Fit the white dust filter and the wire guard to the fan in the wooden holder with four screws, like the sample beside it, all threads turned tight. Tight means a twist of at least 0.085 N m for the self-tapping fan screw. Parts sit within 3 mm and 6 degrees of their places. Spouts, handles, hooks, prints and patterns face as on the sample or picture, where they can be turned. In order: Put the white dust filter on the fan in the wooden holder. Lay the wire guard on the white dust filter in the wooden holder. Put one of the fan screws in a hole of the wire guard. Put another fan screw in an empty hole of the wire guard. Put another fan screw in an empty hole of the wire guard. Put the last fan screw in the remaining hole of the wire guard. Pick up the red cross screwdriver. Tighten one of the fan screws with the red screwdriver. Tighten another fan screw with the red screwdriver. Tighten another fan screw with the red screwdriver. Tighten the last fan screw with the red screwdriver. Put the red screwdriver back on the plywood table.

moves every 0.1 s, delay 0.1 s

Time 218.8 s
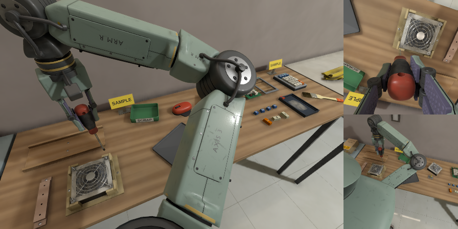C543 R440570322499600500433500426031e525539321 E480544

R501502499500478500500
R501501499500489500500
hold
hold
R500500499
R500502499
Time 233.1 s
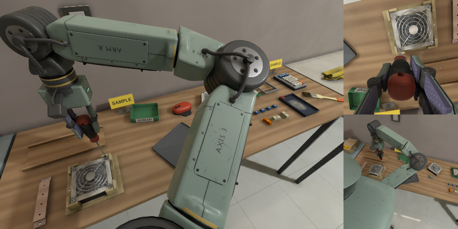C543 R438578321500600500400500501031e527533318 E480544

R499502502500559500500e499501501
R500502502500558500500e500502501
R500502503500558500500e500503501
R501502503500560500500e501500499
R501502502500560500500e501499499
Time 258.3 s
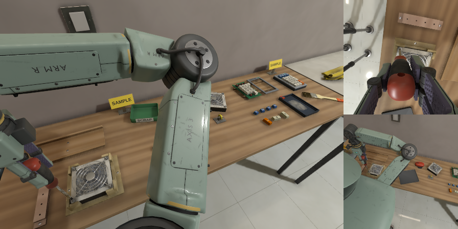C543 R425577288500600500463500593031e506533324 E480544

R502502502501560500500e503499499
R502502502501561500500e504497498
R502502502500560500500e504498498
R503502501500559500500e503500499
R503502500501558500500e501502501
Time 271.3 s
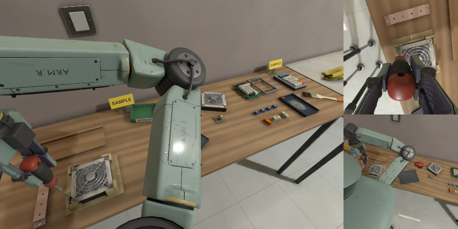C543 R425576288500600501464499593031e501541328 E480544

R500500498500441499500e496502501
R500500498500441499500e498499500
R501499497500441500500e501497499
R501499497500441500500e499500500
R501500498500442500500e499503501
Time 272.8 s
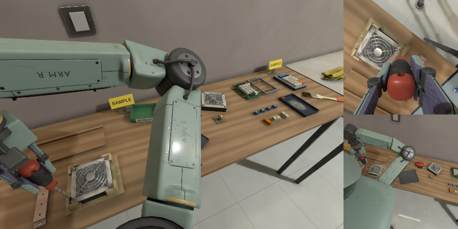C543 R426576286500600500450500414031e501541328 E480544

R501507499500512500500
R500505500500524500500
R499502500500537500500
R498501500500547500500e508480490
R498501501500553500500e505487493
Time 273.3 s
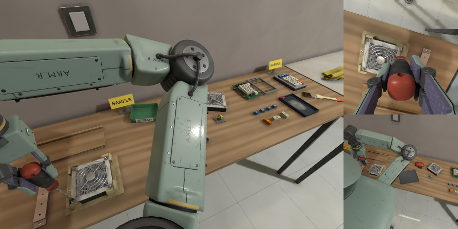C543 R425578286500600501412500453031e505534325 E480544

R498501502500555500500e502494497
R499501502500554500500e500500500
R499501502500554500500e498505503
R499501502500554500500e498504502
R500501502501554500500e501499499
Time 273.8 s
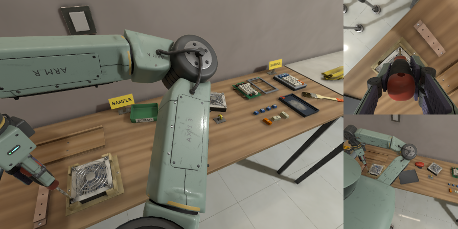C543 R425578287500600500415500553031e505534325 E480544

R500501502501553500500e502498499
R501501502500548500500e501501500
R501501502500539500500e501500500
R501501502501531500500e501499499
R501501501501527499500e498502502
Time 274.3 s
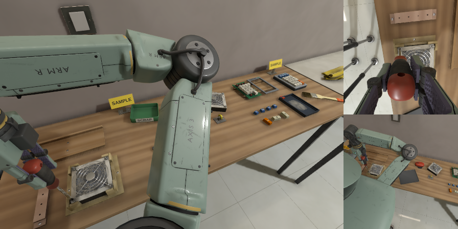C543 R425578288499600500480500598031e506534324 E480544

R501501501500525499500
R501501501500524499500e503493496
R501501501501523499500e500500500
R501501501501523499500e499501501
R501501501500523499500e500499500
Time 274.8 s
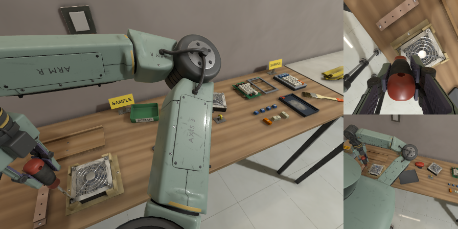C543 R425578288499600500526500597031e507534324 E480544

R502501500500524499500e499502501
R502501500501524499500e500498499
R501501500500523499500
R501501500500524499500e500499500
R501501500500524499500e498502501
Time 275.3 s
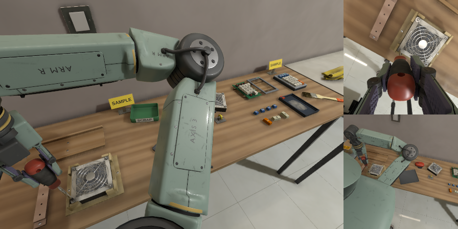C543 R426578288499600500566500575031e508533324 E480544

R501501500500524499500e499500500
R502501500500523499500e499503502
R502501500500523499500e500500500
R502501500500523499500e499500500
R501501499500523499500e498502502
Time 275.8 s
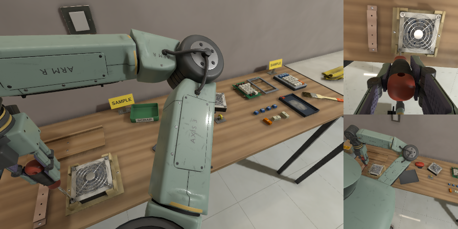C543 R426578288499600500592501539031e508534324 E480544

R501501499500524499500
R501501500500524499500e501494497
R501501500500523499500e498503502
R500500500500493500500e500500500
hold
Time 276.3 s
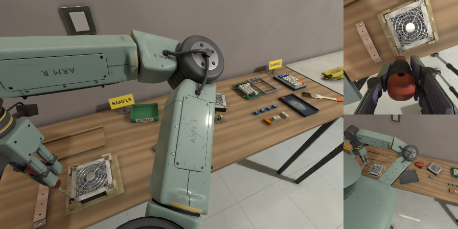C543 R427578288499600500599501512031e509533324 E480544

hold
hold
hold
R500501500500503499500
R501502500499507498500e497503502
R501502500499509498500e495507505
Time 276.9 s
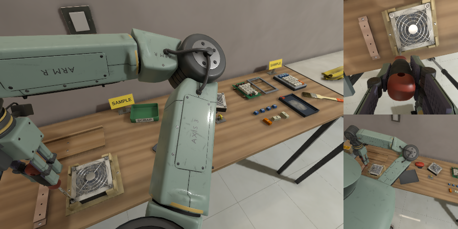C543 R426579288499600500599501515031e508533324 E480544

R501502500499508499500e495507504
hold
hold
hold
R501502499500504498500
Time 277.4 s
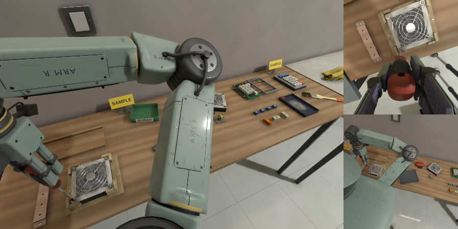C543 R427579288499600500600501506031e508535325 E480544

R501502499500508498500
hold
R501502500499503499500
hold
R501502500
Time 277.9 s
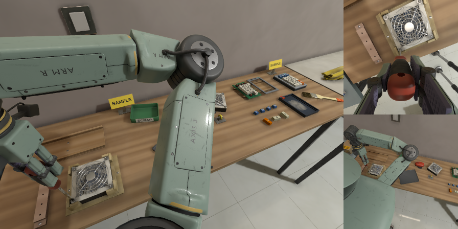C543 R427579288499600501600501499031e508533324 E480544

R501502500499500499500
R501502500499497499500
R501500500499493498500
R501492500499494498500
R501482500500495499500
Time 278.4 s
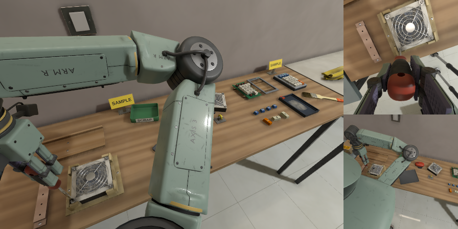C543 R427577288500600500600500506031e508534324 E480544

R499482502500484500500e491505504
R497488505500471500500e486517510
R496495508500460500500e485520511
R496497508500453500500e491513507
R496499508500450500500e498502501
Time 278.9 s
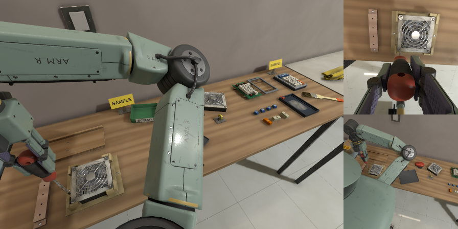C543 R425571291500600500579500561031e502540328 E480544

R496499508500449500500e502494497
R496499509500449500500e502495498
R496499509500450500500e500499500
R496499509500448501500e499502501
R496499508500450501500e500500500
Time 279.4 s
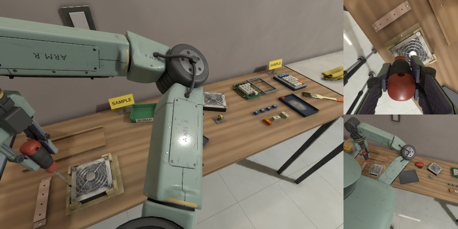C543 R423571296500600500495500600031e502539327 E480544

R496499508500450500500e500497499
R496499508500449500500e497502501
R496499508500450500500e497502501
R496499509500449500500e499498499
R496498509500449500500e499498499
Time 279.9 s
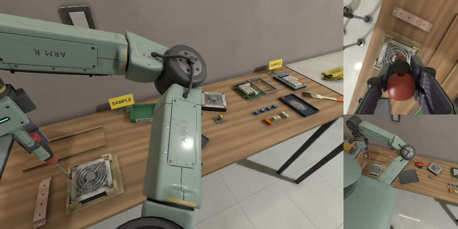C543 R421571300501600500415501553031e501539327 E480544

R496498508500449500500e498500500
R495499508500449500500e498499500
R496499508500450500500e498500501
R496499508500450500500e499499500
R496499509500449500500e499499500
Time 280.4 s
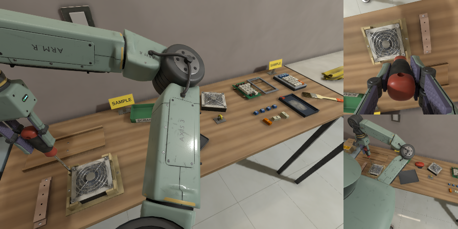C543 R418570305501600500408500461031e500539328 E480544

R496499509500448500500e498500500
R496499509500449500500e499499500
R496499508500451500500e495506503
R496499507500456500500e494507503
R497501506500467500500e499500500
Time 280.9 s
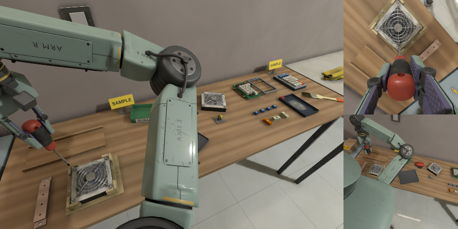C543 R416570309501600500476500403031e498541328 E480544

R498502504500478500500e501499500
R499502501500489500500
R500501500500497500500
hold
hold
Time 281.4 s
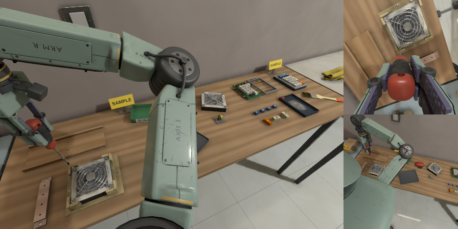C543 R416571310501600500497500400031e498541328 E480544

R500500500
hold
R500501500
R501505500500501501500
R502510501500502501500
R502512501499503500500
R500511500499504500500
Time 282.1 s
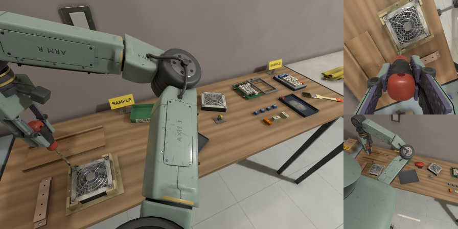C543 R416574311500600500494500400031e500543329 E480544

R499510499500507500500
R500508500501513500500
R499505500500530500500
R498503500499547500500e507479491
R498503500499555499500
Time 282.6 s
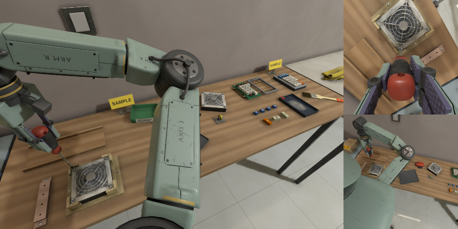C543 R416577311500600500460500408031e501539327 E480544

R498504500500556500500e503485492
R498504500500556500500e500495497
R498504501500556500500e498502501
R498504502499557500500e498501501
R498503502500556500500e500498499
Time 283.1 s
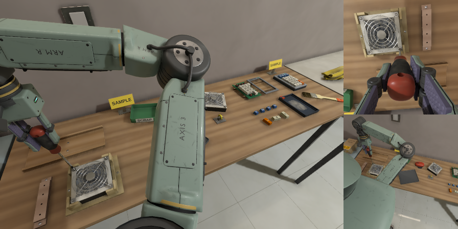C543 R415577310500600500400500491031e502534325 E480544

R499503502500556500500e500501500
R499503503500556500500e500502501
R500503503500556500500e501502501
R500503503500556500500e501502501
R501503503500557500500e502499499
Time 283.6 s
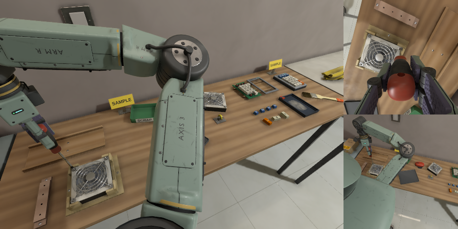C543 R414577312500600499443500582031e502534325 E480544

R501503503500558500500e502500500
R502503502500557499500e501503501
R502503502500556499500e502501500
R502503501500556499500e502501500
R502503501500556499500e503497498
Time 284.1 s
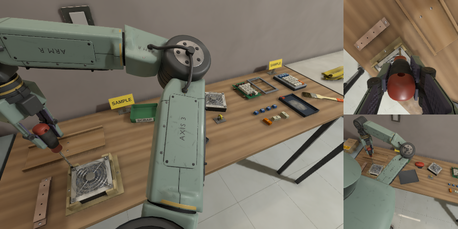C543 R415577313499600499545501589031e503534325 E480544

R503503500500556499500e502500500
R503503500500556499500e501504502
R502503499500557499500e501499499
R502503499500557499500e501500500
R502503499500551499500e501498499
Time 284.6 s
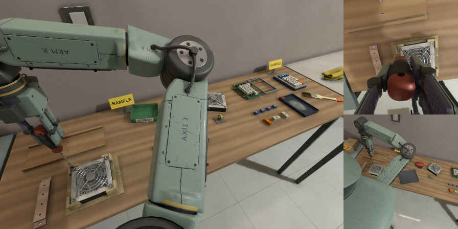C543 R416577312499600500600501503031e504534325 E480544

R501502499499544499500e499503501
R501498500500524499500e497506503
R500495500500500499500
R499494501500473500500
R499497501500451500500e494513507
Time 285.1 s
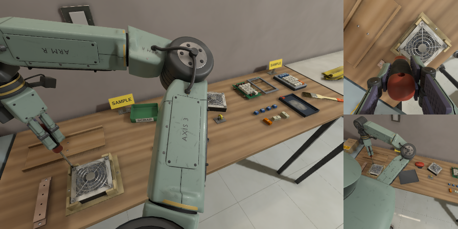C543 R416576312500600500593500463031e503536326 E480544

R499500502500442500500
R498500502500441500500e493513506
R497500500500441500500e495506503
R497499500500441501500e498499500
R498500500500442501500e499498499
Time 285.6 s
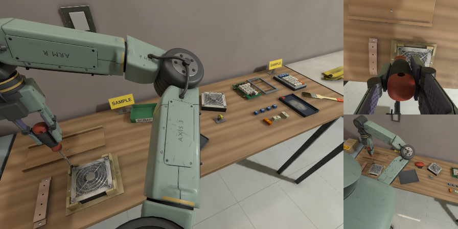C543 R415576313500600500576500565031e500542328 E480544

R498500500500441500500e498500500
R498500499500440500500e498500500
R498499498500441501500e497502501
R499500498500440501500e498500500
R499500498500441500500e500496499
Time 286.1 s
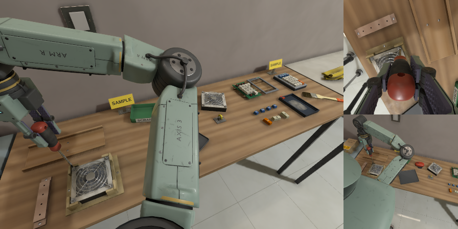C543 R414576312500600499474500596031e499542329 E480544

R500500497500442500500e498500500
R500499497500440500500e500500500
R500500498500440500500e499503501
R501500498500441501500e501501500
R502500498500441501500e504496498
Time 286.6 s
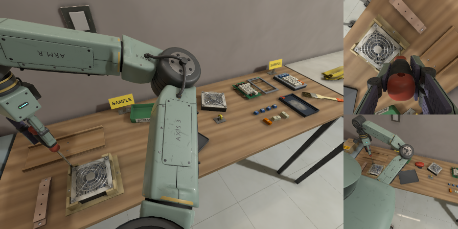C543 R414576311500600500402500519031e499542329 E480544

R502499499500441500500e501500500
R502499499500441500500e501502501
R502500500500441500500e503497499
R503500500501446500500e503500500
R502500500500453500500
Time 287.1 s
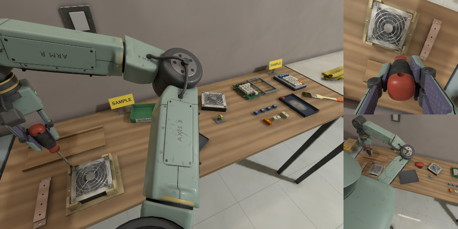C543 R415576310500600500440500420031e500542329 E480544

R501500500500472500500e498508503
hold
hold
R500499500500500500500
hold
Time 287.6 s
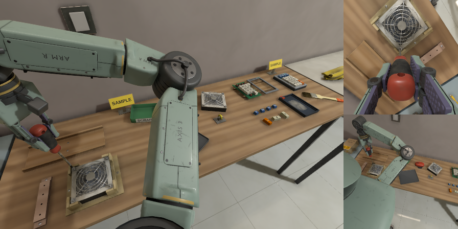C543 R416576310500600500471500404031e499544329 E480544

R500501500
R500504500500505500500
R499507501500513500500
R499505500500531500500
R498503500500549500500
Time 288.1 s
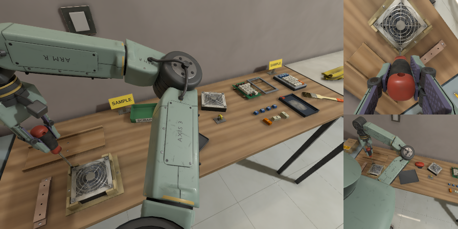C543 R416577311500600500457500410031e500542329 E480544

R498503500500558500500
R498503501500559500500
R498503502500559500500e503488494
R498503502500560500500e499501500
R498503502500560500500e498504502
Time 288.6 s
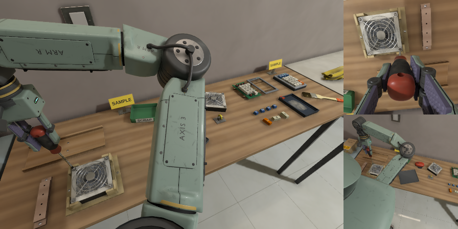C543 R414577311500600500400500496031e502534325 E480544

R499503503500559500500e500501501
R500503503500560500500e501503502
R500503503500559500500e502500500
R500503503500560500500e502499499
R501503503501560500500e501503501
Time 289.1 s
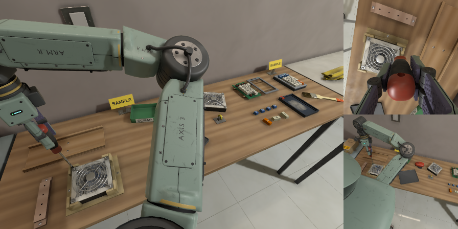C543 R414578312500600499453501588031e502534325 E480544

R502503502501559500500e502500499
R502503502500559500500e503499499
R502503502500560499500e502503501
R502503501500559499500e502498499
R503503500500561499500e503499499
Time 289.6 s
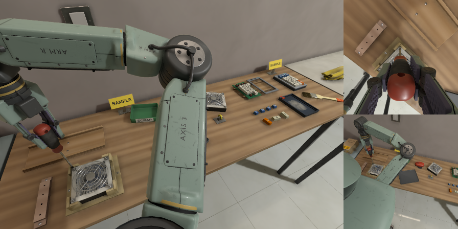C543 R415578313500600499559501581031e503533325 E480544

R503502500500559499500e502502501
R502502499500559499500e502497498
R502502499500559499500e501499499
R502502498500554499500e500502501
R501502499500545499500e499505503
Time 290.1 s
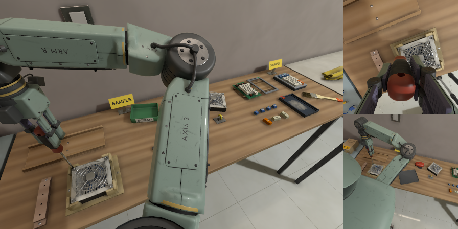C543 R416578312499600500599501483031e505533325 E480544

R501498500500524499500
R500494501500500499500
R500494501500472500500
R499498501500451500500e494516508
R498500502500443500500
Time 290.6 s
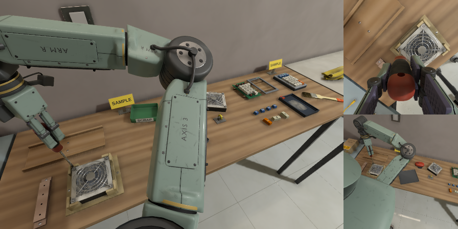C543 R416576312500600500598500483031e502538327 E480544

R498500502500442500500e492518508
R498500501500441500500e495509504
R497500500500442501500e499497499
R497499499500442501500e498499500
R498499499500442500500e498501501
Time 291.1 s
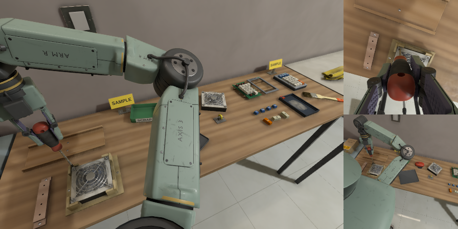C543 R415576313500600500560500580031e500542329 E480544

R498500499500440500500e498500500
R498500499500440500500e498502501
R499500498500441500500e499499500
R499500498500441500500e500499500
R500500497500440501500e501498499
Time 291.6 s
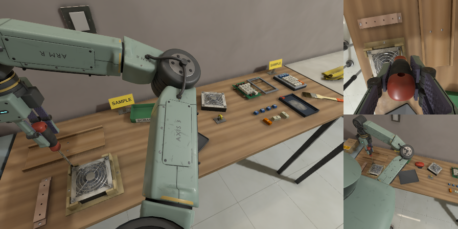C543 R414576312500600500453500588031e499542329 E480544

R500500497500441501500e501498499
R501499498500442500500e499502501
R501499498500441500500e500500500
R501500498500440500500e502497499
R502500499500442500500e501500500
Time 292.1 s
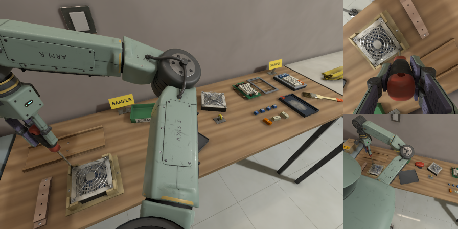C543 R414576311500600499400500495031e499541328 E480544

R502500499500442500500e502500500
R502500500500441500500e502500500
R503499500500445500500e503498499
R502500500500453500500
R501500500500472500500
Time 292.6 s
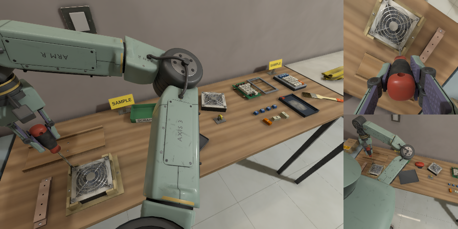C543 R416576311500600499456500410031e500543329 E480544

R500500500500491500500
hold
hold
R500504500500505500500e503498499
R500508501500513500500e505496498
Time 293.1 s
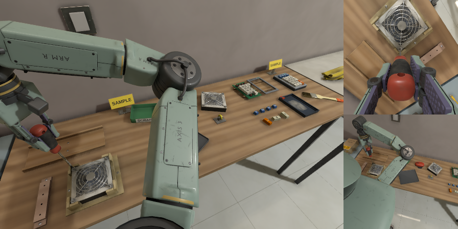C543 R416576310500600500470500405031e500543329 E480544

R499506501500531500500e506488495
R498502500500549500500e507479491
R498502500500557500500
R498502501500560500500e503487494
R498502502500560500500e501492496
